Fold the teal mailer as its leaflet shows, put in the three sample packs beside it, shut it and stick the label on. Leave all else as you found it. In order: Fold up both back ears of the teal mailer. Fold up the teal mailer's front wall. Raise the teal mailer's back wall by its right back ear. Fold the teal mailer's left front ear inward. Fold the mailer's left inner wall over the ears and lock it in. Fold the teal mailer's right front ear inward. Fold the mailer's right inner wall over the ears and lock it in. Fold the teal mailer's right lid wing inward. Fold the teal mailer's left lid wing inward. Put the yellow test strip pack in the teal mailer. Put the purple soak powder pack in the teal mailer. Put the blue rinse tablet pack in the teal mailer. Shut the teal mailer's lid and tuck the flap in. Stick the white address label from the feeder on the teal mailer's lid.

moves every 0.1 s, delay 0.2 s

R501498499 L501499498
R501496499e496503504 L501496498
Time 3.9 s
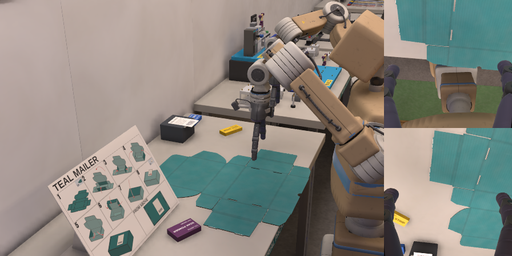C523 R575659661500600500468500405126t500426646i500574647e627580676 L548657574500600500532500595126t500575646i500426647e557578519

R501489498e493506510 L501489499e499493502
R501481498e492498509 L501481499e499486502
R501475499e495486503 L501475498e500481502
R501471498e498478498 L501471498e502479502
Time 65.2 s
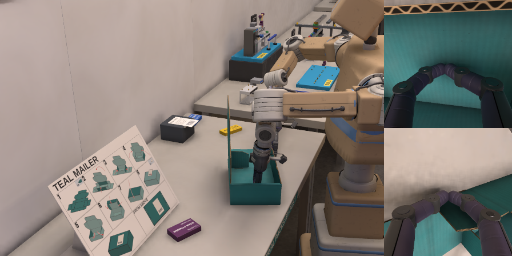C523 R571708656488581443495442418000t500493646i500507646e607624733 L550710604491598518493518402000t500502643i500491645e550613545

R470499471495499498500e469505478 Li500536478
R479499463496497498500i500497499e468505475 Lt500481489
R492498458498497497500 Lt500504504i500502502
R504498458499497496500t500502499 Li500503502
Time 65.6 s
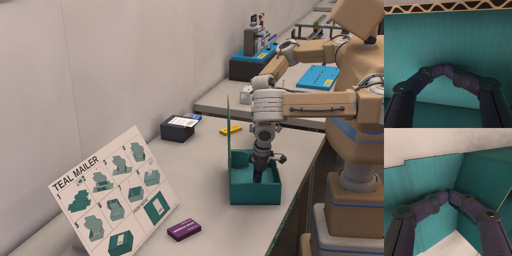C523 R557708646490577438495437423000t500493646i500506646e595626724 L550710604492598519493518402000t500501643i500491645e550613544

R517498462 Lt500504503
R525499468500499499500
R519499480 Li500505500
hold
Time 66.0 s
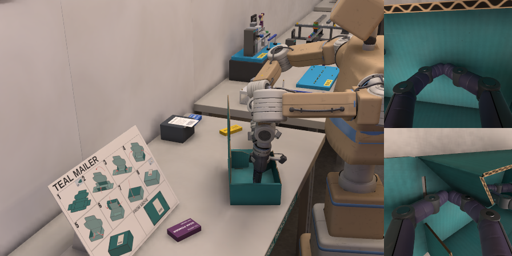C523 R559708632495577436495436423000t500493646i500506646e590629717 L550710604492598519493519402000t500501644i500490646e550613544

Lt500499500i500508497
Lt500490495i500522489
Lt500482490i500533480
Lt500482489i500535478
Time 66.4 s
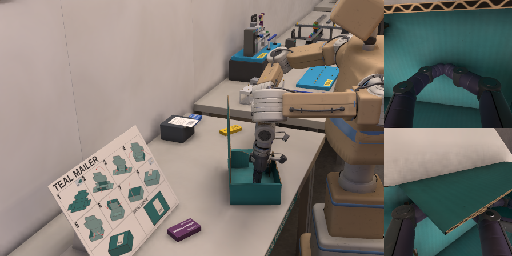C523 R564708627495577436495436423000t500493646i500506646e589630716 L550710604492598519493518402000t500501643i500490646e550613544

hold
R499498502500499500500t500502499 Lt500482489
R487494514504496502500t500498499i500501499 Li500535479
R474489529509492505500t500491500i500509500
R476488537511489507500t500487500i500513500e493471501
R486491538511488507500i500512501
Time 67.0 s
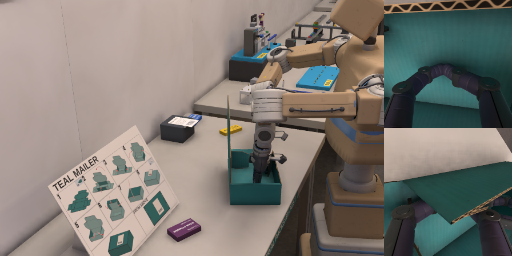C523 R562707629496578438498437422000t500492645i500507646e589628717 L550710604492598519493519402000t500500643i500490645e550613544

R494493533511487506500i500507501
R497494529511485506500t500499500
R498495523510484506500
R500497520510485505500i500499500
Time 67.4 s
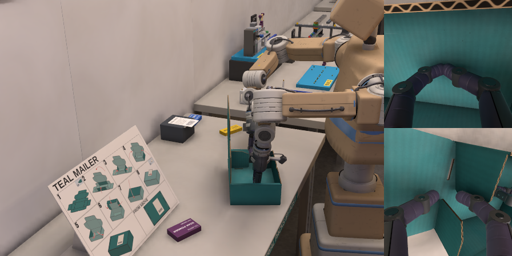C523 R554704645497586449518450415022t500480645i500519647e588618718 L550710604492598519493518402000t500500643i500490645e550613544

R501497518510485505500
R501497518510484505500t500501501
R500497517509484505500
R500497517509485505500
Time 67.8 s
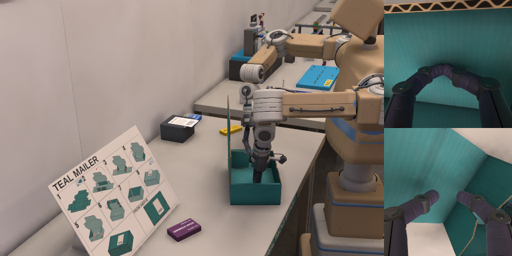C523 R553703655500592462541465416022t500480646i500519647e586612717 L550710604492598519493519402000t500500643i500490645e550613544

R501498517509484504500t500501500
R501498516509484503500
R500499515509484503500e494488491
R500500514509483502500
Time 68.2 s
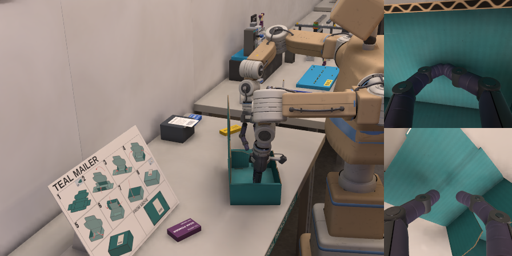C523 R553702663500596474562479425021t500481646i500518647e585607716 L550710604492598519493519402000t500500643i500490645e550613544

R501500513509483501500
R501500513509484501500
R501501513509484500500
R501502512509483499500
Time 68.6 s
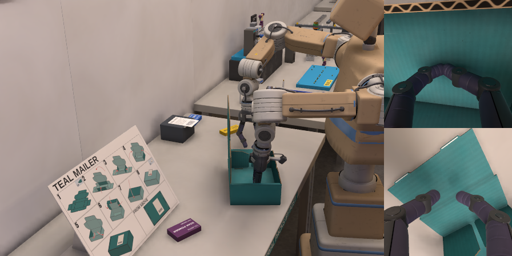C523 R553703671502599488582491443020t500481646i500518647e583602711 L550710604492598519493519402000t500500643i500490645e550613544

R501502512509483499500
R500501511508483500500
R501501511509484500500e495504493
R501501511509484500500e495503493
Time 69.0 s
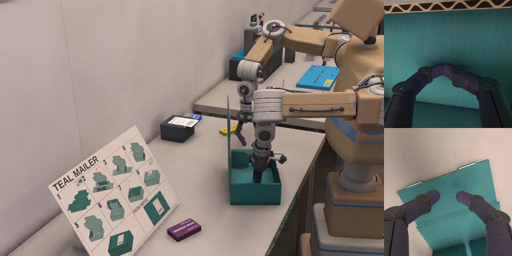C523 R553704677504600501593497464020t500481646i500518647e580601707 L550710604492598519493519402000t500500643i500490645e550613544

R501502512509483499500e494501490
R501502511508484499500e496502494
R501501506505490500500
hold
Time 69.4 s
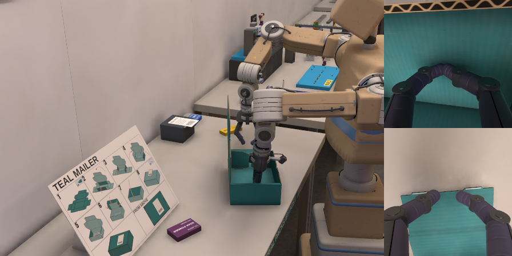C523 R553705682502599513599500485020t500481646i500518647e578602704 L550710604492598519493518402000t500500643i500490645e550613545

hold
hold
R500509498501500500500e497511497
R500517497502500500500e495521495
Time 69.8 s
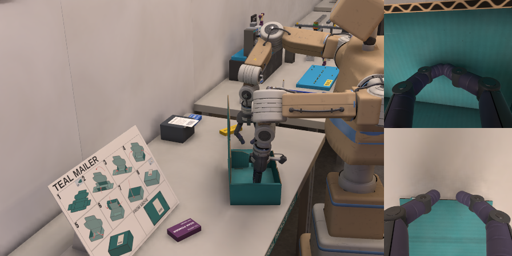C523 R553705684501598517600500494020t500481646i500518647e578602704 L550710604492598519493519402000t500500643i500490645e550613544

R500513495e496517495
R500504494
R500501492
R500501492499500500500t500499500
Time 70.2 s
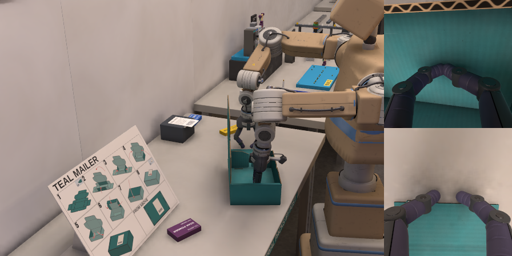C523 R552710683501598519600500494019t500482646i500518646e577608702 L550710604491598519493519402000t500500643i500490645e550613544

R500501495492500501500
R501501499484500501500
R501500501480500502500t500498501
R501497500480500502500i500502501
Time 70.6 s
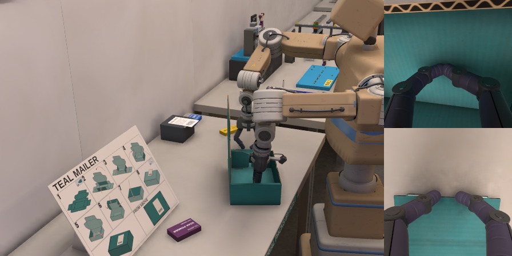C523 R552710682500599512600500494018t500482646i500517646e580608708 L550710604492598519493519402000t500500643i500490645e550613544

R501491499481500502500
R500484497480500502500
R500474493480500502500i500503501
R499467489479500502500
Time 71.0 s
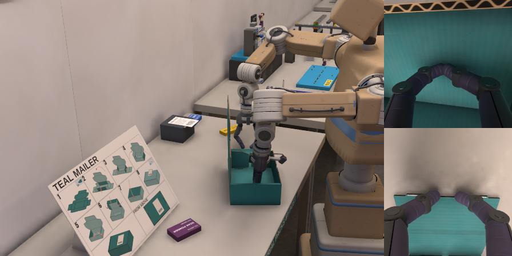C523 R552709682499599488600500494019t500481646i500517646e588609719 L550710604492598519493518402000t500500643i500491645e550613544

R499461483480500502500
R499459480481502501500t500493500i500509501
R498460475484506498500t500479499i500523500
R499463471488511494500t500477499i500526500e504492503
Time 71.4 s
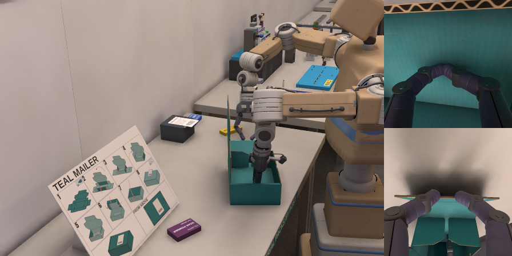C523 R552697679497592460600500493019t500481646i500517646e598607729 L550710604491598519493518402000t500500643i500490645e550613544

R500467467491514491500t500489500i500513500
R500472465494516490500t500500501i500501499
R501481467496516490500t500504500i500496500
R500488471498516490500t500503500
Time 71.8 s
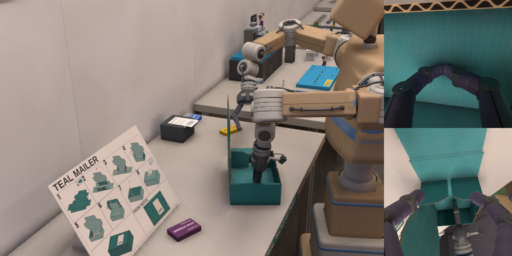C523 R552680665497583444596488477062t500461646i500539647e600604730 L550710604491598519493519402000t500500643i500490645e551613544

R500497478498515489500
R500505485498516489500
R500510490499516489500
R500513492499516489500
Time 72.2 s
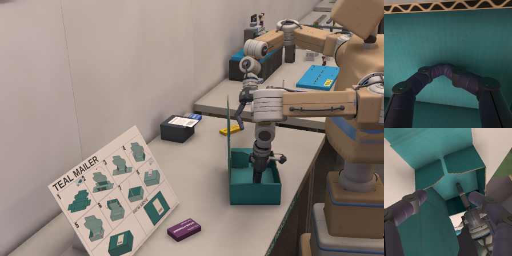C523 R552676655496582443587475458054t500464646i500535647e597604728 L550710604491598519493519402000t500500643i500490645e550613544

R499513493499516489500
R499513493499516489500
R499514492499516489500
R499514492499516489500e494508495
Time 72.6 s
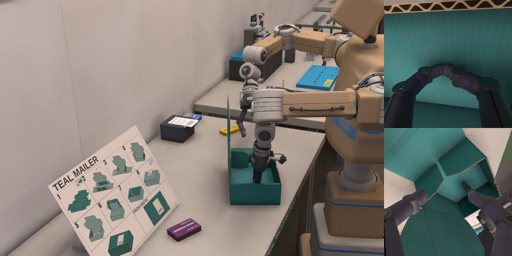C523 R552682652496582443569461439054t500465646i500535647e595608726 L550710604491598519493518402000t500500643i500491645e551613544

R499513492499516489500
R499511491500515490500
R498508487501516490500
R497505483503516490500
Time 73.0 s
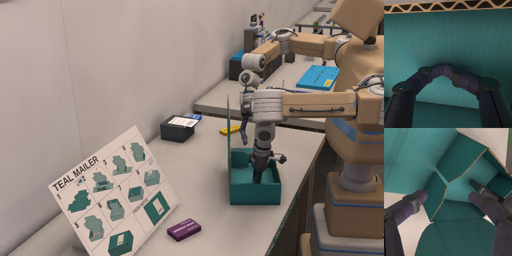C523 R551688649497582443546450426054t500465646i500535647e593612724 L550710604491598519493519402000t500500643i500490645e550613544

R497503482505515490500
R498503481507515490500
R499504482509515491500
R499506483511514492500
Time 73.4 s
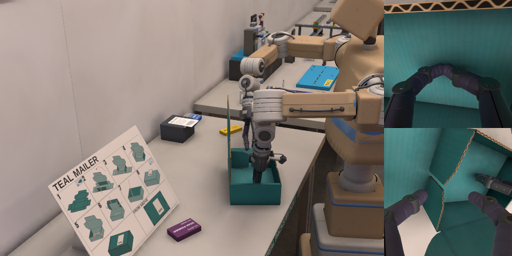C523 R550691643497585447520449416054t500465646i500535647e587615718 L550710604491598519493518402000t500500643i500490645e550613544

R499511488514510494500
R499515492516507496500t500505500i500495500
R500515496517503498500
R501514498517501498500t500505500i500495500
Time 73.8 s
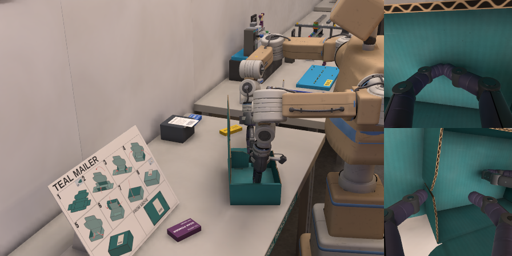C523 R550695637498593463497462407054t500465646i500535647e579614706 L550710604491598519493518402000t500500643i500490645e550613544

R500512499515500499500t500505500i500495500
R501512500513500499500t500505500i500495500
R501512501511500499500t500505500i500495500
R501510501509500500500t500505500i500495500
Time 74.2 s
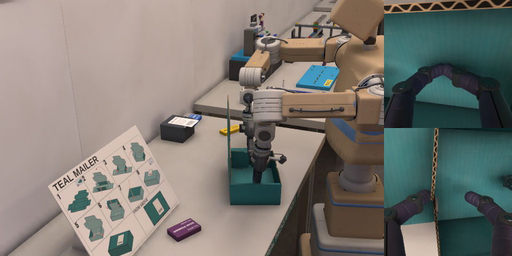C523 R549702636499599485494485401042t500471646i500530647e573613691 L550710604492598519493519402000t500500643i500490645e550613545

R501507501507500500500t500505500i500495500
R501504501t500505500i500495500
R501502502t500505500i500495500
R501500503t500505500i500495500
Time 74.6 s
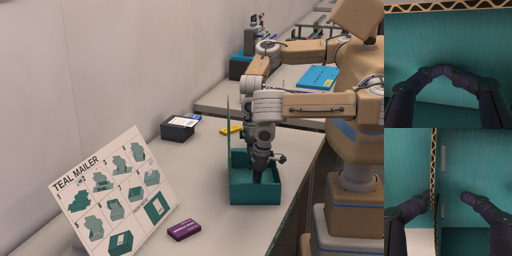C523 R549706637500600499494499400030t500477646i500524647e570614681 L550710604492598519493519402000t500500643i500490645e550613545

R501499503499500500500t500505500i500495500e500497503
R501498502t500505500i500495500
R501498501498500501500t500505500i500495500
R501499502497500501500t500506500i500495500
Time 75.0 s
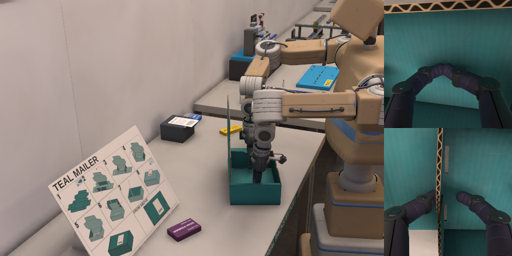C523 R550707638500600499494499400018t500483646i500518647e571614682 L550710604492598519493519402000t500500643i500490645e550613544

R501499502495500500500t500506500i500495500
R501498501494500500500t500506500i500495500
R501497501494500501500t500506500i500494500
R501497502494500501500i500494500
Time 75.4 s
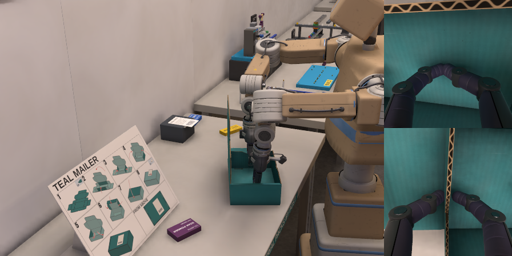C523 R550707639499600495494495400006t500490646i500512647e571614686 L550710604492598519493519402000t500500643i500490645e550613544

R500498501494500500500t500502499i500497499
R500497500494500500500t500508496i500489494
R500497500495500501500t500513493i500481490
R501497501495500501500i500484492
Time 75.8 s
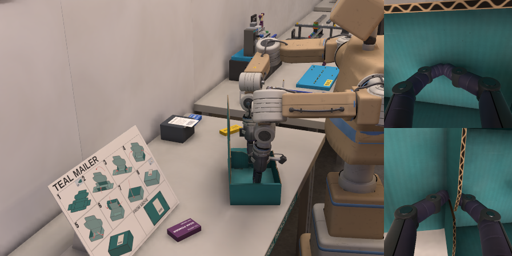C523 R550706640499599486494486401000t500494647i500508648e573615692 L550710604491598519493519402000t500500643i500490645e550613544

R501498500496500500500i500484492
R500498500497500500500t500513493i500481490
Rt500511495i500484492
hold
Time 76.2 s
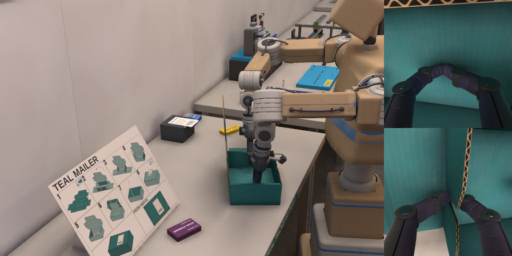C523 R550706640499598479494479402000t500496645i500506646e575616697 L550710604491598519493519402000t500500643i500491645e550613544

Rt500513494i500481490
Rt500514492i500479488
hold
Rt500508495i500486492
R501500499t500495499i500501498
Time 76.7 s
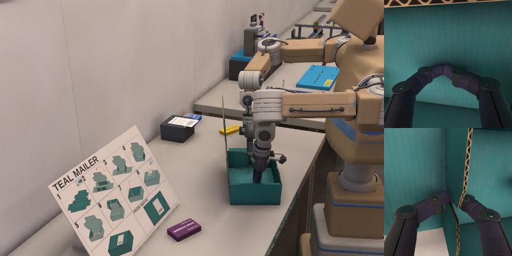C523 R550706640499597477494477403000t500497645i500506646e575616698 L550710604491598519493519402000t500500643i500490645e550613544

Rt500486501i500511501
Rt500485501i500513501
R501498500t500488501i500512502
R501493500t500496501i500505501
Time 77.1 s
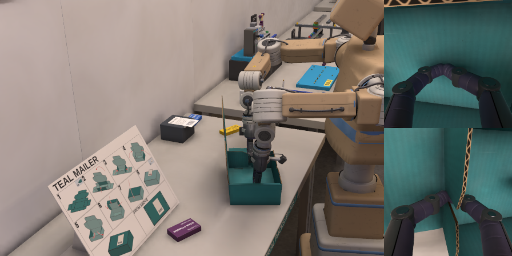C523 R550706640498597477494477403000t500491645i500508645e575616698 L550710604492598519493519402000t500500643i500490645e550613544

R500474500502500500500
R501456500504499500500t500501500
R502458505505495500500
R502470511506489500500
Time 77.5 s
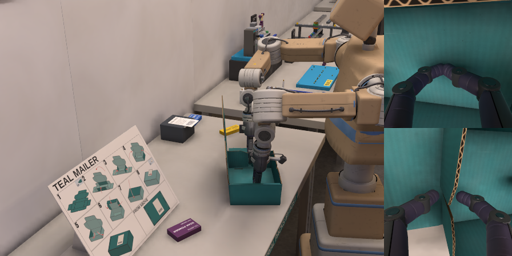C523 R549699640498598479494479402021t500480647i500519647e575610698 L550710604492598519493519402000t500500643i500491645e550613544

R503486517505484500500
R503498519505482501500e502489504
R504503520504482501500
R503504520504481501500
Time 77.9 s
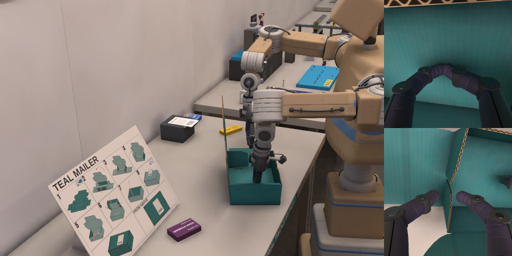C523 R550689646500599486511486402021t500481646i500518647e576602699 L550710604492598519493519402000t500500643i500490645e550613545

R504505520505481501500
R504504520505481501500
R504504519504481501500
R503504519504482501500
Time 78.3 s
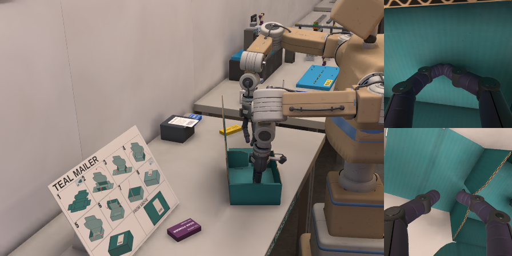C523 R551691654501600492535492407021t500481646i500518647e577601701 L550710604491598519493519402000t500500643i500490645e551613545

R503505520505481501500
R503506518505481501500
R502507517504482500500
R502507516504482499500
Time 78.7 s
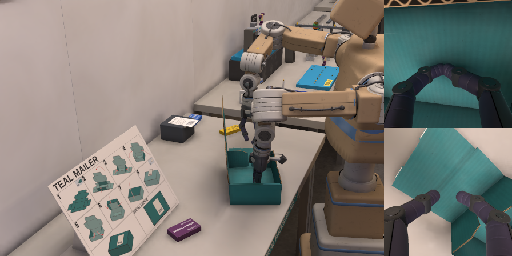C523 R552693663501600498560498420021t500481646i500518647e578600704 L550710604491598519493519402000t500500643i500490645e551613545

R501508516504482498500
R501508515504481498500
R501508515504481499500
R501509515505481499500e498498495
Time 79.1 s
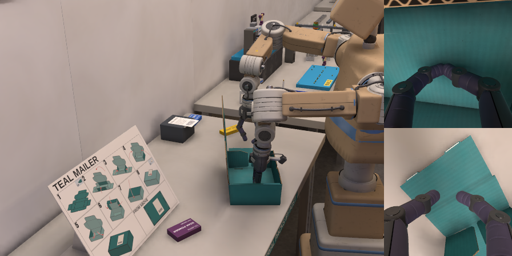C523 R552697670502600504579501439021t500481646i500518647e579601705 L550710604491598519493519402000t500500643i500490645e551613545

R501509515505481498500e498498496
R501509515504482498500
R501509515504482498500
R502511514505482498500
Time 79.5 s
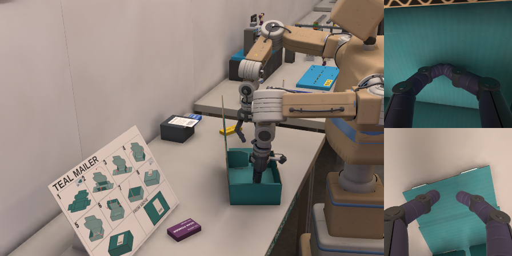C523 R553701677502599511593502464021t500481646i500518647e578601704 L550710604491598519493519402000t500500643i500490645e550613544

R501516508504485499500
R500520503503489499500e495520496
R501514500502494499500e496518497
R501505499
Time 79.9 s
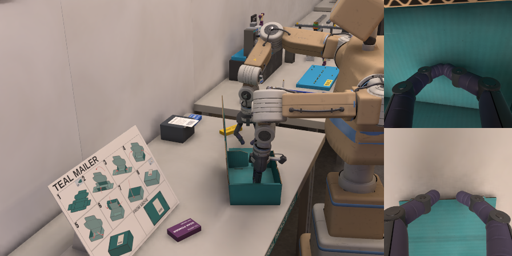C523 R552708683501598518600501491021t500481646i500518647e577606703 L550710604491598519493519402000t500500643i500491645e550613544

hold
hold
R500502496t500497500i500503500
R500502493
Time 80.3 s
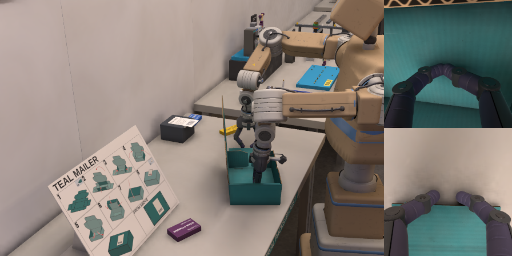C523 R552710684501598519600500494020t500481646i500518646e577607702 L550710604491598519493519402000t500500643i500490645e550613545

R500501490t500496501i500504501
R500501491499500500500i500504501
R500500494492500501500t500496501i500504501
R501500496484500502500
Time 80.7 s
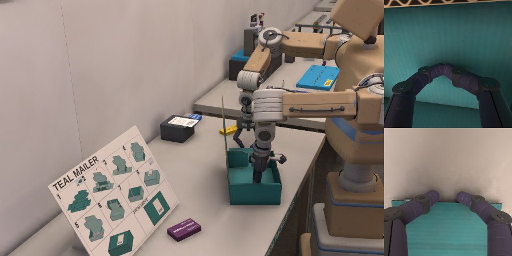C523 R552710682501598520600500494022t500480645i500519646e576608701 L550710604491598519493519402000t500500643i500491645e550613545

R501499498480500502500t500496502i500504502
R501497497479500502500i500505502
R500491496479500502500
R500484495480500502500t500497501
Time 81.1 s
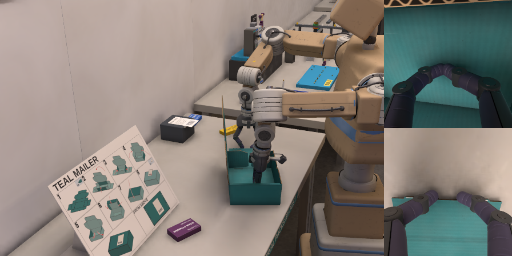C523 R552710682500600502600501494023t500479646i500519646e582608711 L550710604491598519493518402000t500500643i500491645e550613544

R500475492480500502500i500506502
R500467489479500502500t500501500i500502501
R499461485479501501500t500506498i500494498
R499461483482502501500t500512496i500486495
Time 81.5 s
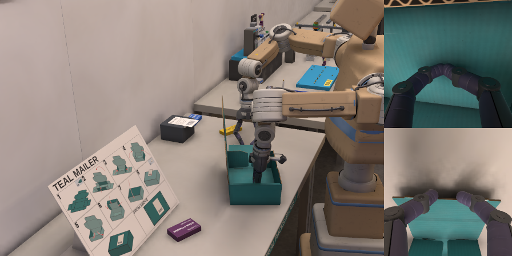C523 R552705681498597474600500494024t500479647i500519646e593608724 L550710604491598519493518402000t500500643i500491645e550613544

R499474487488501501500t500513495i500482493
Rt500508497i500487495
R500497498t500492503i500510504
Rt500489505
